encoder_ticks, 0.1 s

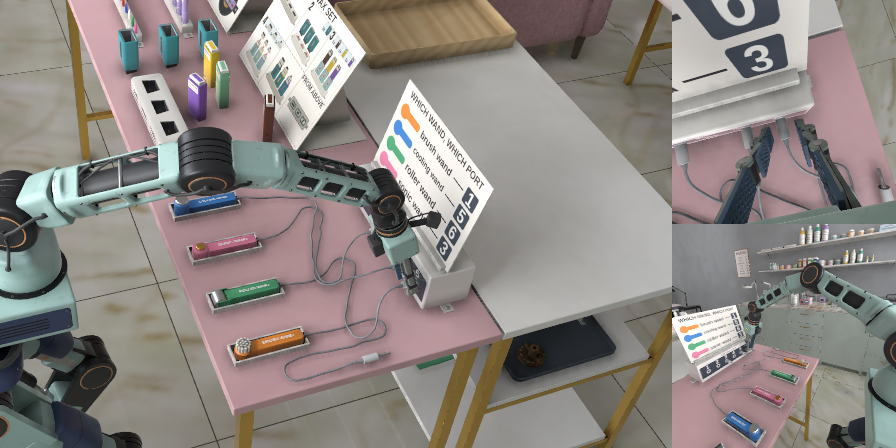R joints 28 60 26 62 -24 44 -3, 748 -168 62, 34 0 -94, -1 -100 0, 36. Torso joints 301. Base. Camera -46 -1257 1465, 35 63 -69, 91 -39 11
2363,2725,2342,2750,1775,2546,2019,36,301,0,0,2048

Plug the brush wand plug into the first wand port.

2376,2695,2346,2782,1780,2546,2019,36,301,0,0,2048
